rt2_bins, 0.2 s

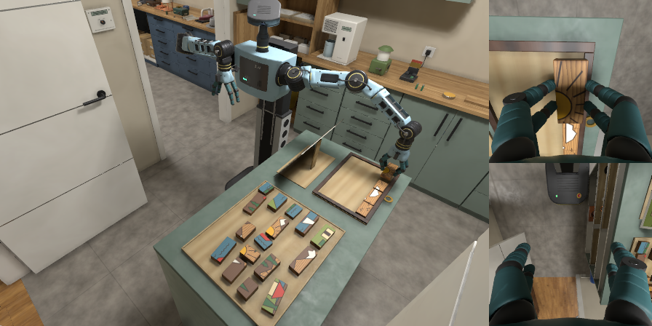R 347 29 1169, 0 0 -100, 0 100 0, 112, tips 19 -66 131, 19 66 131, -19 66 131, -19 -66 131. L 4 779 939, 0 0 -100, -1 100 0, 39, tips 19 28 130, 19 -28 131, -19 -28 131, -19 28 131. Base. Camera 1169 888 1787, -56 -50 -66, -67 74 2

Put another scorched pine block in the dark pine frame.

0 128 128 128 128 128 128 0 128 128 128 128 128 128 128 128 128 128 128 128 124 127 116 128 126 126 198 128 128 128 128 128 128 128 128 128 128 128 128 128 128 128
